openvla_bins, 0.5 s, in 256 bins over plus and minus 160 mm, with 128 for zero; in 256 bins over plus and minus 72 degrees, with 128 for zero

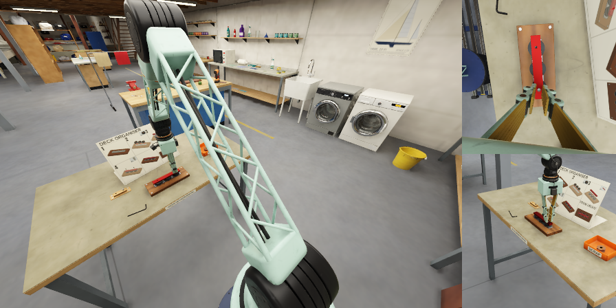R -371 96 1006, 0 79 61, -51 -53 68, 17. Base. Camera 769, 0 -79 -61

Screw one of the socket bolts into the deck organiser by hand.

128 128 128 128 66 80 24 128 128 128
